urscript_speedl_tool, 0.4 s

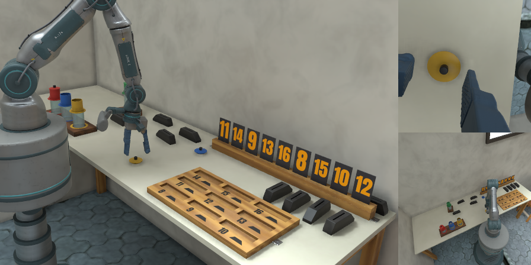R -264 689 1486, -13 99 -4, -93 -13 -35, 68. Base. Camera 740, 1 37 93, 100 -3 0

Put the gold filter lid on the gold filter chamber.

speedl(in_tool([-0.006, -0.006, 0.030, 0.00, 0.00, 0.00]), a=5)
rq_move(63)
set_base([0.000, 0.000, 0.000])
